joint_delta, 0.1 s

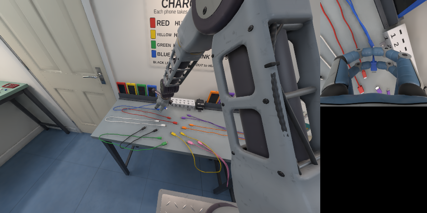R joints -26 36 112 3 6 46, 831 276 915, 39 20 -90, 86 -41 29, 0, tips 18 -7 130, 18 4 129, -18 13 130, -18 -14 130. Torso joints 438. Base. Head 9 42. Camera 282 203 1415, 73 11 -67, 15 -99 0

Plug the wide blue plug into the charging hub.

R502495528494433559501t500500499i500500499m500498499r500503498 B500500500 E500500
